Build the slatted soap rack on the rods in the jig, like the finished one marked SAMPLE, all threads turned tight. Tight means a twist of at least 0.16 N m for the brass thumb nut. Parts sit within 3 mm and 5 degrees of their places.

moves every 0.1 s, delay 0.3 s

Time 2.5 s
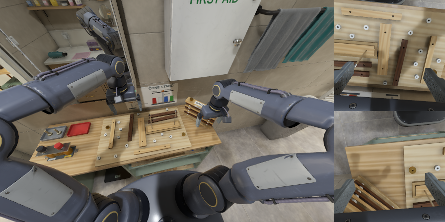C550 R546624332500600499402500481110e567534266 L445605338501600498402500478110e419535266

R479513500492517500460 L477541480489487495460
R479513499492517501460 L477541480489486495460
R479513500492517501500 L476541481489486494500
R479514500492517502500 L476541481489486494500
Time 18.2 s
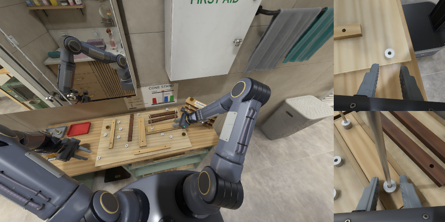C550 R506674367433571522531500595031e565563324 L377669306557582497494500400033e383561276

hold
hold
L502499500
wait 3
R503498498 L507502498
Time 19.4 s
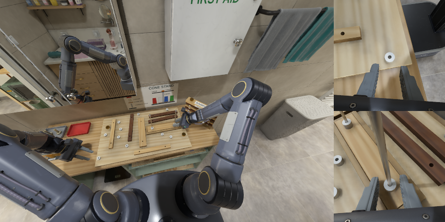C550 R508673367433571522531500595031e566561322 L381670306557582497494500400033e384560276

R508479485499482494500 L504513499
R505480485499480494500 L501508499500499500479
R501482486500480494500 L500503499
R499484488500480494500
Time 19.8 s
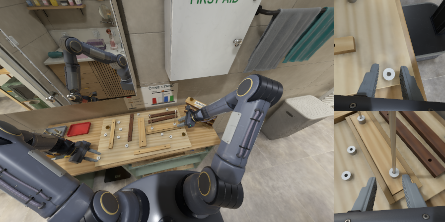C550 R514665361433574511516500599039e563553315 L388678305557582497494500400033e383563279

R498484488500480494500
R497484489501480494500
R497485490501481495500
R496486490502481495500
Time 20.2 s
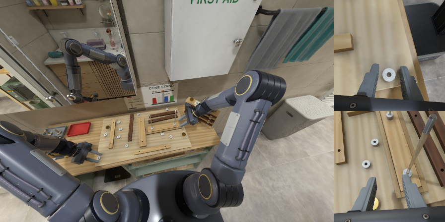C550 R515658356440579492487500599039e557549312 L389679305557582497495500400020e383564279

R495487491502480495500
R494487491502480495500
R494488492502481496500
R494488492503480496500
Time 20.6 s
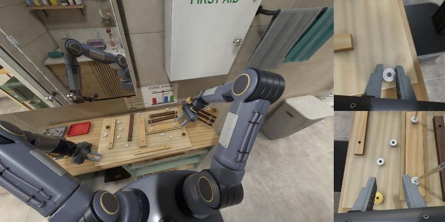C550 R513652352450584479460500592039e553546310 L389679305557582497495500400019e383564279

R493489493503480496500
R493491494503480496500
R493493494503480497500
R493494495504481497500
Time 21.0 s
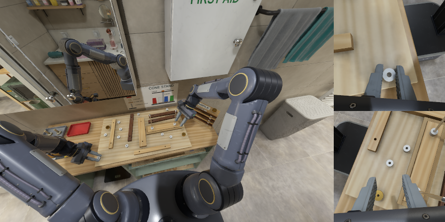C550 R511647349463588470436500577039e549545309 L389679305557582497495500400019e383564279

R492495496504480498500
R492496496504480498500
R494498497503483498500
R494499498502485499500
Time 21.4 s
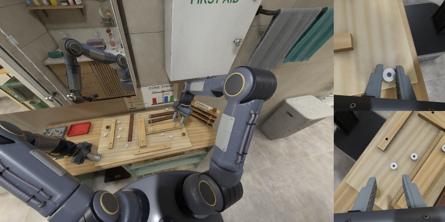C550 R508644348475591466419500559039e546544309 L389679305557582497495500400019e383564279

R496500499502489500500
R498500499501493500500
R500499498501497500500
hold
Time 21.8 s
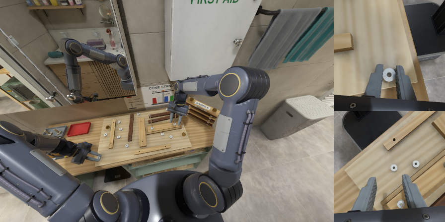C550 R505644347486593465407500536039e543544310 L389679305557582497495500400019e383564279

R501500499500500500500
hold
hold
R500499499501498500500
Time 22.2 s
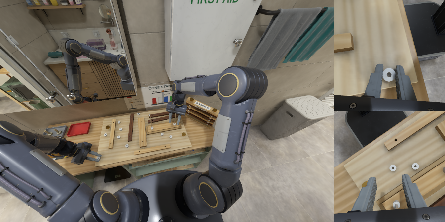C550 R504643346489593466405500530039e542544310 L389679305557582497495500400019e383564279

R498499499501495500500
R496500499501490500500
R496501499502487499500
R494501500503484499500
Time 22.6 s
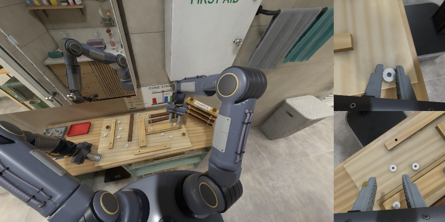C550 R504644346490593466404500528039e542544310 L389679305557582497495500400019e383564279

R493501501503482500500
R493502502502480500500
R494503503502479500500
R494504506501479500500
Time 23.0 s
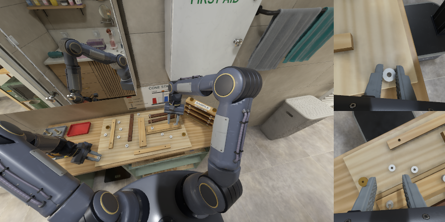C550 R501644347497594467400500509039e539545311 L389679305557582497495500400019e383564279

R494504507501479500500
R495505508500480500500
R496505510500480500500
R496505512500480500500
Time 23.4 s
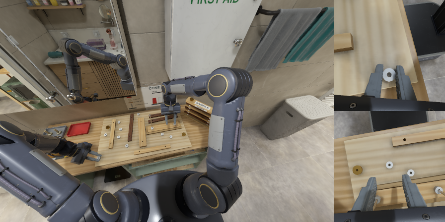C550 R498646349507595469402500479039e534548315 L389679305557582497495500400019e383564279

R497505512500480500500
R498505513499480500500
R499505514499479499500
R499505514499480499500
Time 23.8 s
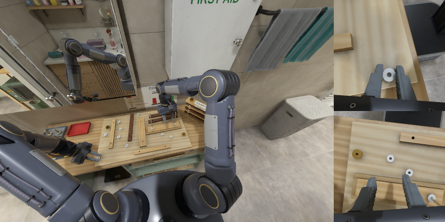C550 R496648353515595472412500452039e530552319 L389679305557582497495500400019e383564279

R500506515499480499500
R501506515499480499500
R502506516500480499500
R503506516500479499500
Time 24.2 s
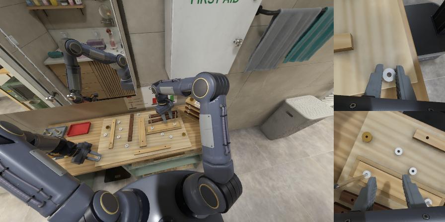C550 R495650359524594476430500429039e527556323 L389679305557582497495500400019e383564279

R504506516500480498500
R504506517499480498500
R503506518499480498500
R504507517500480498500
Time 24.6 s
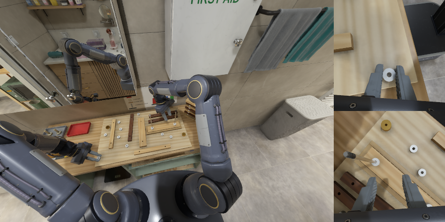C550 R496653366531594484453500412039e524560325 L389679305557582497495500400019e383564279

R504507516500480498500
R505507516500480498500
R504507517500480499500
R504507517501480499500
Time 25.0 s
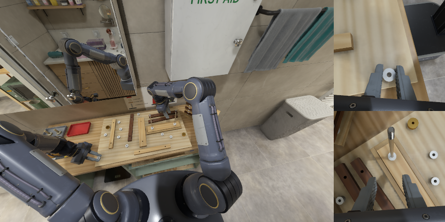C550 R497656373538592492480500402039e522564328 L389679305558582497495500400019e383564279

R504508516501481498500
R504509513500484498500
R503509511500487499500
R501508507501492500500
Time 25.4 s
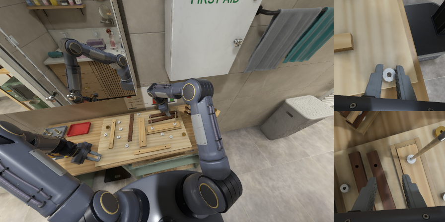C550 R498659381540591504509500400039e521566329 L389679305557582497495500400019e383564279

R501507502501496500500
R500505500
R501503499
R501501499500500500500
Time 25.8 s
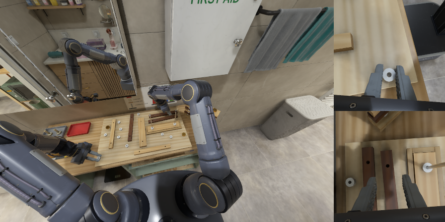C550 R499663385541591510524500403039e521568330 L389679305558582497495500400019e383564279

hold
hold
R499505499
R497511499
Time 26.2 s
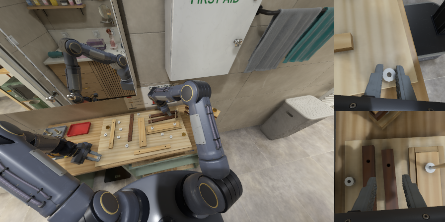C550 R499664385541591511526500403039e521568331 L389679305558582497495500400019e383564279

R496520498500499500500
R495526497
R497528497
R498524498
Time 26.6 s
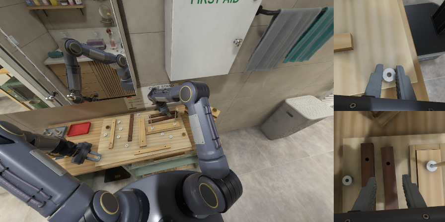C550 R497669385541591511526500403039e519571332 L389679305557582497495500400019e383564279

R500515499
R501508500
hold
hold
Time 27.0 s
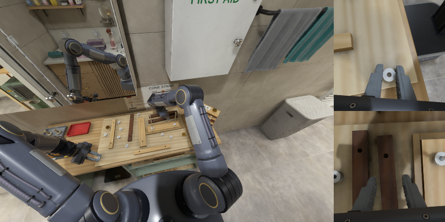C550 R496678384541591511526500404039e516576334 L389679305558582497495500400019e383564279

hold
R501499499500500500477
hold
hold
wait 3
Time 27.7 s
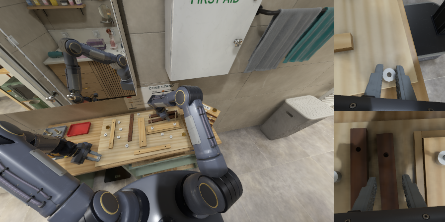C550 R496679384541591511526500404039e516577334 L389679305558582497495500400019e383564279

hold
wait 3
R501496499
R501490499
R500476497
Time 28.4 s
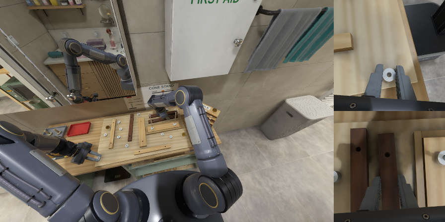C550 R496679384541591511526500404025e516577334 L389679305558582497495500400019e383564279

R500464493500501500500
R501452489500502500500
R502448486500502500500
R501443485500502500500
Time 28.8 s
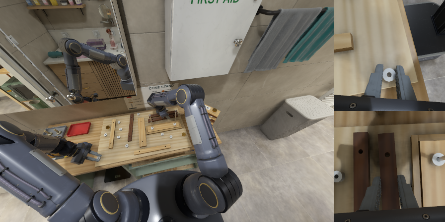C550 R496673383541591511526500404025e517574333 L389679305558582497495500400019e383564279

R501445484500503500500
R501446483500503500500
R502447483500503500500
R504455479
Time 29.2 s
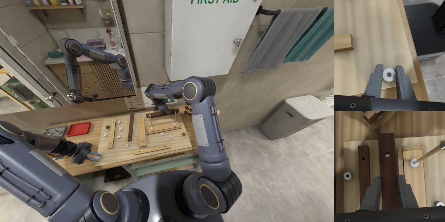C550 R496649377541591510523500403025e522558323 L389679305558582497495500400019e383564279

R506467474
R507482466
R508493462
R507501469
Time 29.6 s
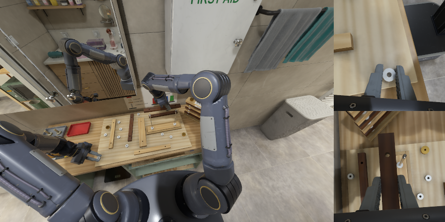C550 R497632370541591509521501402025e526551317 L389679305558582497495500400019e383564279

R504504481
R502504493499500500500
R501504500
R500503504
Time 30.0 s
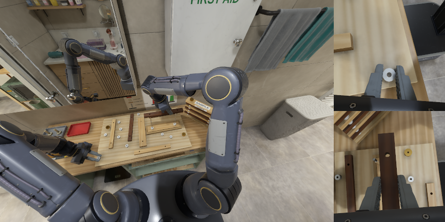C550 R499630357542590509521500402025e531543308 L389679305558582497495500400019e383564279

R500502504
R500501503
hold
hold
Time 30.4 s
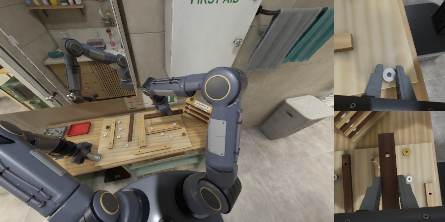C550 R499631358542591509521500402025e531544309 L389679305558582497495500400019e383564279

hold
R501499504
R500499508
R499500512
R499500512500499500500
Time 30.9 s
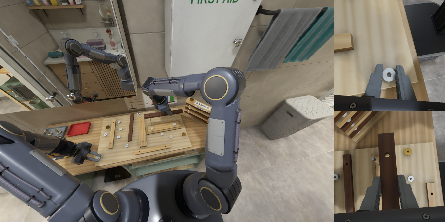C550 R499631359542591509521500402025e530545310 L389679305558582497495500400019e383564279

R499500510
R499500506
R500501502
R501502500
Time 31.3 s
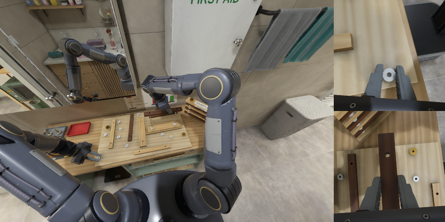C550 R498632364542590509521500402025e529547312 L389679305558582497495500400019e383564279

R501504499
R501504499
R501505499
R501505499
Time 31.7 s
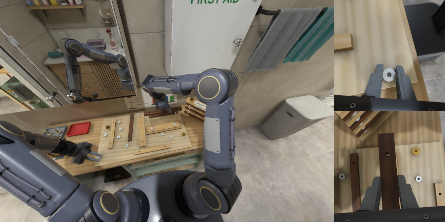C550 R498633365542590509521500402025e528547313 L389679305558582497495500400019e383564279

hold
hold
hold
R501506500 L501495499
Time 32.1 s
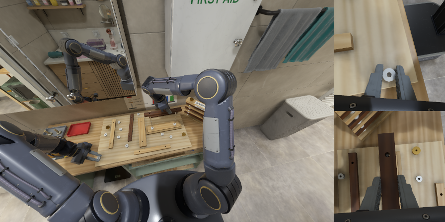C550 R498635365542590509521500402025e528548314 L389679305558582497495500400019e383564279

R501515500 L501488499
R502531499 L502473500500498500500
R501544499 L504460501500495499500
R501556499 L506454502500488499500
R502568499 L507455503499483498500
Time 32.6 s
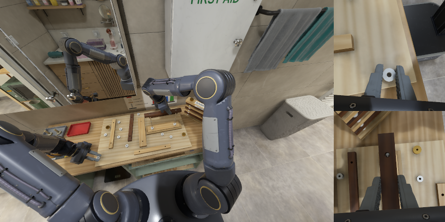C550 R498639365541591509521500402025e527550315 L389676305557582497495500400019e385560277

R501500501500500500500 L500508500500504500500
hold
hold
hold
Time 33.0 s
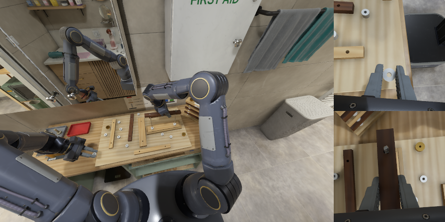C550 R497645365542590509521500402026e525552318 L390661307558581506510500401019e390551270

hold
hold
R500506500 L501496500
R500516499501500501500 L502490500500499500500
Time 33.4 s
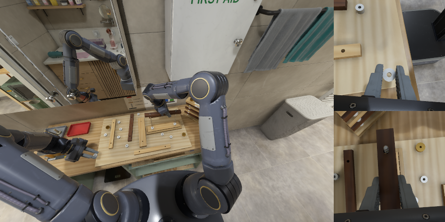C550 R497645365543590509521500402025e525551317 L389667306558581500500500400019e387555273

R500536499 L504480500500494500500
R500556500 L506472501500490499500
R501557500500500500500 L506466502500486498500
R503561500 L506464503500484498500
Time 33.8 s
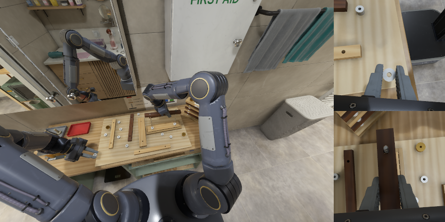C550 R497648366542590510521501402025e523553320 L389665306558582501501500400019e389553272

R504543501 L506463502500483497500
R502517500501500500512 L506463500501483498500
R502505499 L507463500501483498500
L507464501501484498500
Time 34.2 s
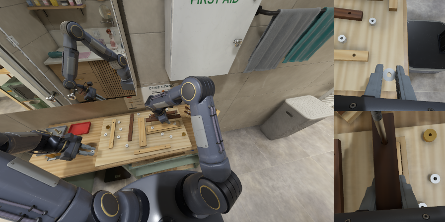C550 R497670365543590510521500402025e517563325 L392651307558580513522500402019e396544261

R502500500 L506465501501484498500
L505465501501484498500
L505467501501486498500
L505471500501490499500
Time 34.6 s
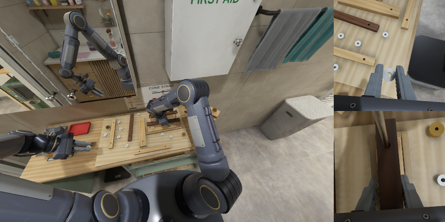C550 R497672365542590510521501402037e517564326 L394636307556578528544500410019e404537248

L504479500501495499500
L503488500
hold
hold
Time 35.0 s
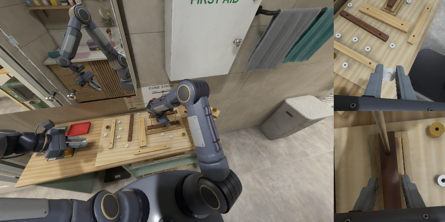C550 R497673366542590510521501402037e516564326 L395624308551577538560500420019e410534237

hold
hold
R501496499 L504500502
R501492499 L509500506
R501484497500502500500 L520501515500502501500
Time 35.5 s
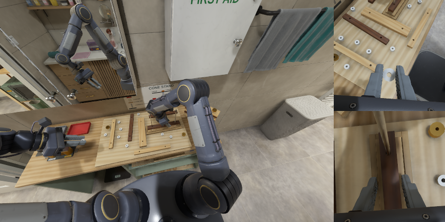C550 R497672366542590510521501402037e517564326 L396622308552576539560500420019e410534237

R502477494500505500500 L531503523499504501500
R504475488500511500500 L540504530499506502500
R505477483500516500500 L544503533499508502500
R506481480500519500500 L545503534500510502500
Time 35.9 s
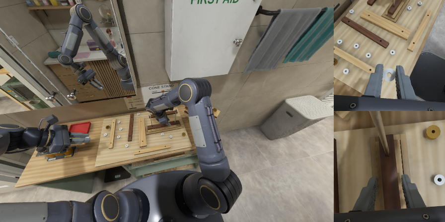C550 R497667365543590509518501402037e518560324 L403623314552577537558500418019e410534239

R506484479499520500500 L544504534500511501500
R507487479499520500500 L544504533500510501500
R507488479500520499500 L543504533499509502500
R506488479500520499500 L544503533499510502500
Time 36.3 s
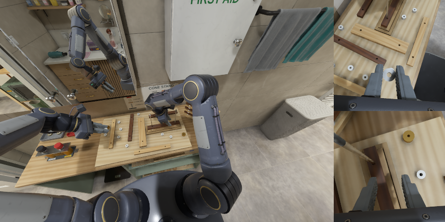C550 R499659357543590498493501400037e521555320 L420625328554579528546500411019e407536248

R506489480499520500500 L544504533500510502500
R506490481499520500500 L544504533500510502500
R507490482499519500500 L542504531500509502500
R506490482500519499500 L540505528500508501500
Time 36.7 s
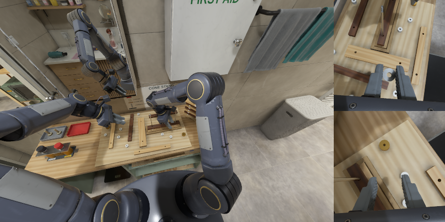C550 R501654349542590485465501406037e524552317 L438627342556581519533500406019e408538264

R507491482500520499500 L537506523500505501500
R507492484499520500500 L530507515501503501500
R507492486499520500500 L522507509501501500500
R508492487499520500500 L513505503
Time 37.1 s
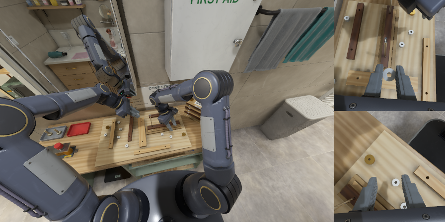C550 R504651342538589475443501417037e526549315 L453629353556582512522500403019e412542276

R508492489499519499500 L506502501
R507493492499517499500
R506495495499514500500
R506497497499511500500
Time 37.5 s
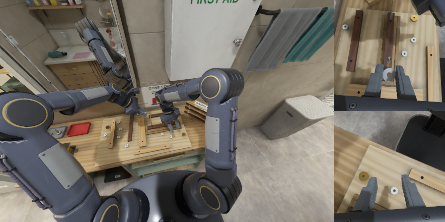C550 R507647337529589465422500437037e531547312 L461631357556582512521500402019e415544283

R504498498499508500500
R502498498
hold
hold
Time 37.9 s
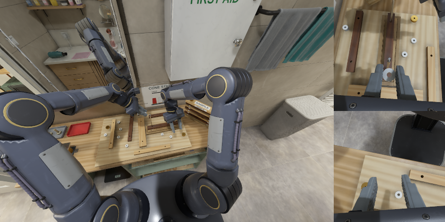C550 R509646335522588458411500454037e534545311 L461631357556582512521500402019e415544283

hold
R501499499500502500500
R502498499500505500500
R505497499500509500500
R507497498499513500500
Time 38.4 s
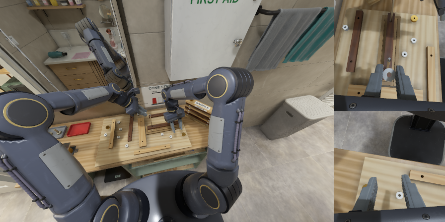C550 R509645335521588458411500455037e535545311 L461631357556582512521500402019e415544283

R509496498498516500500
R510495499498518499500
R510495500499519499500
R510495501499520500500
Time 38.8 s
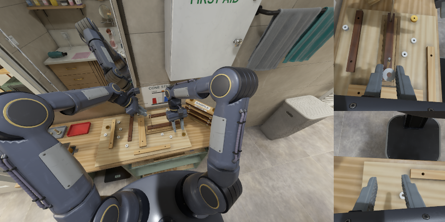C550 R512644335513587453404499472037e538545310 L461631357556582512521500402019e415544283

R510495501498520501500
R511495502498520500500
R511495502498520500500
R510495502498519500500
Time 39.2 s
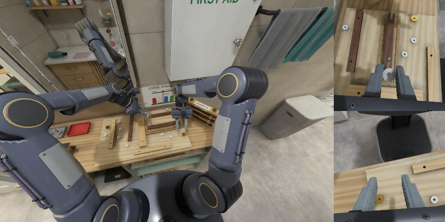C550 R515643335502586450400500495037e541544309 L461631357556582512521500402019e415544283

R511495502498520501500
R510495502498519501500
R511496503498519501500
R511496503498520501500
